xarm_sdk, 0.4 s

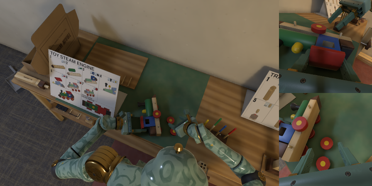R 473 84 73, 30 56 -77, 89 -46 0, 61. L 393 235 37, 54 -79 -28, -83 -56 0, 67. Base. Camera 56 59 1131, 40 23 -89, 48 -88 -1
right.set_servo_cartesian([472.7, 83.6, 73.0, 179.7, -39.5, 62.6])
right.set_gripper_position(475)
left.set_servo_cartesian([392.8, 235.0, 36.8, -179.9, -73.6, -55.7])
left.set_gripper_position(519)
base.move(0.0, 0.0, 0.0)

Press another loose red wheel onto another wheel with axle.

right.set_servo_cartesian([475.3, 88.1, 64.9, 179.6, -39.4, 62.8])
left.set_servo_cartesian([392.8, 234.9, 37.4, -179.0, -73.8, -56.6])
left.set_gripper_position(442)
base.move(0.0, -0.2, 0.0)
